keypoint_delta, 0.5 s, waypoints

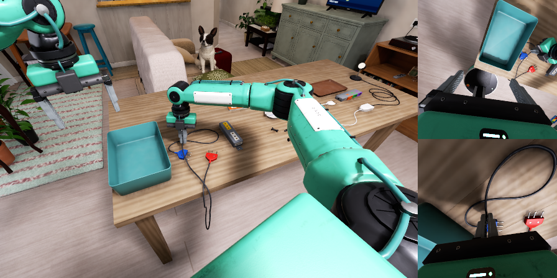R -107 545 560, -1 99 -15, 100 0 -8, 4. L -282 260 356, 0 100 0, 84 0 55, 110. Camera 583, 0 69 72, 100 0 0

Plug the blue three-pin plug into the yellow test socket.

R560484502506502522496502536 L500500500501500500501500500
